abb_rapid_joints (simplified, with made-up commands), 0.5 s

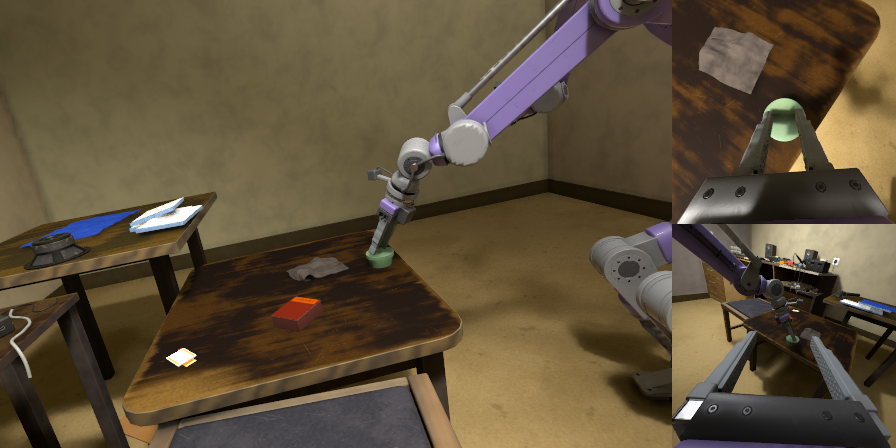R joints 35 33 151 88 85 76, 430 -244 251, 62 77 -17, 78 -62 7, 80. L joints -12 61 115 12 49 152, 696 -28 45, 44 -28 -85, -54 -84 0, 32. Torso joints 102. Camera 613 852 363, 19 -94 -27, -98 -15 -16
T_ROB_R: MoveAbsJ [34.5,33.3,151.4,88.0,84.6,76.4], v10, fine, tool0;
T_ROB_R: g_MoveTo 80.0;
T_ROB_L: MoveAbsJ [-11.5,60.9,115.2,11.9,48.6,152.5], v10, fine, tool0;
T_ROB_L: g_MoveTo 32.4;
Set_torso [101.7];

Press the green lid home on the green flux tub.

T_ROB_R: MoveAbsJ [34.4,33.4,151.1,87.9,84.5,76.5], v10, fine, tool0;
T_ROB_L: MoveAbsJ [-11.5,63.7,115.6,11.5,49.1,152.8], v30, fine, tool0;
Set_torso [100.8];
